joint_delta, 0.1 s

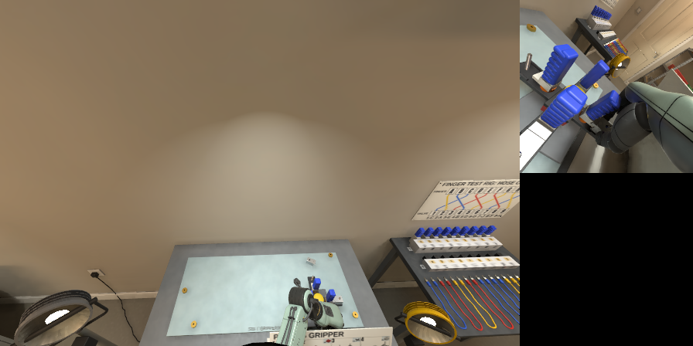R joints 21 -7 96 -37 -79 63, 381 -244 109, -16 -3 -99, 11 -99 1, 12, tips 20 33 148, 21 76 150, 8 54 76, -13 52 68. Torso joints 835. Base. Camera 117 6 1070, 80 5 -60, 7 -100 0

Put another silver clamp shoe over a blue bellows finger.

R500500504500497498501t500499500i500501500m500500500r500500500 B500500500
